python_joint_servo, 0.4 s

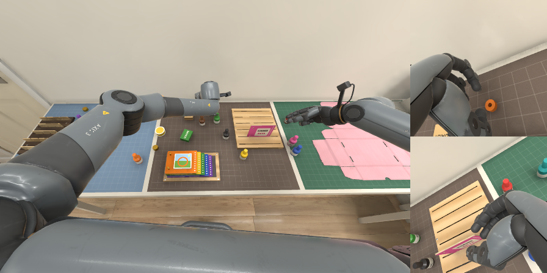R joints 13 90 -28 114 98 -38 75, 542 -306 173, 1 83 -56, 75 -38 -54, 21, tips 16 28 123, 25 66 124, 6 66 125, -13 40 66. L joints 73 19 -97 55 48 -60 99, 718 48 33, -1 1 -100, -91 -42 0, 15, tips 18 -24 107, 26 -68 109, 6 -44 75, -13 -40 66. Torso joints 698. Base. Head 4 56. Camera 121 4 640, 56 4 -83, 7 -100 0
right.servo_j([0.220, 1.569, -0.492, 1.991, 1.718, -0.660, 1.317])
right.gripper.move(0.021)
right.move_thumb(0.016, 0.028, 0.123)
right.move_index(0.025, 0.066, 0.124)
right.move_middle(0.006, 0.066, 0.125)
right.move_ring(-0.013, 0.040, 0.066)
left.servo_j([1.267, 0.323, -1.695, 0.968, 0.829, -1.039, 1.729])
left.gripper.move(0.015)
left.move_thumb(0.018, -0.024, 0.107)
left.move_index(0.026, -0.068, 0.109)
left.move_middle(0.006, -0.044, 0.075)
left.move_ring(-0.013, -0.040, 0.066)
torso.move(0.698)
base.move(0.000, 0.000, 0.000)
head.move(0.068, 0.977)

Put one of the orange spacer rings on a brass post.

right.servo_j([0.220, 1.568, -0.492, 1.991, 1.717, -0.661, 1.317])
right.move_thumb(0.017, 0.029, 0.124)
right.move_index(0.025, 0.065, 0.125)
right.move_ring(-0.013, 0.040, 0.067)
left.servo_j([1.258, 0.310, -1.698, 0.945, 0.823, -1.026, 1.730])
left.gripper.move(0.016)
